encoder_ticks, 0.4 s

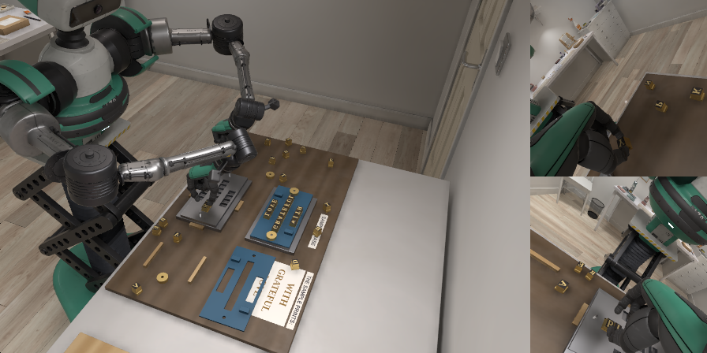R joints 93 24 -92 79 117 -104 -119, 435 -71 70, -1 -1 -100, -100 4 0, 10, tips 15 29 124, 15 65 126, 6 43 71, -10 40 63, -21 39 59. L joints 103 35 -105 96 111 -109 -149, 410 165 69, -1 -1 -100, 86 -51 0, 2, tips 15 -34 124, 16 -59 125, 7 -44 67, -10 -40 59, -21 -40 54. Torso joints 216. Base. Camera 859 -797 832, -26 73 -63, 93 36 3
3105,2320,997,2951,3380,864,691,10,15,29,124,15,65,126,6,43,71,-10,40,63,-21,39,59,3216,2443,850,3141,3306,813,354,2,15,-34,124,16,-59,125,7,-44,67,-10,-40,59,-21,-40,54,216,0,0,2048

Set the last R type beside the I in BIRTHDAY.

3119,2498,992,3179,3405,919,782,10,15,29,124,15,65,125,6,43,73,-10,40,66,-21,39,59,3241,2331,846,3006,3461,884,548,0,16,-45,121,17,-49,122,7,-44,64,-10,-41,57,-21,-41,51,215,0,0,2048
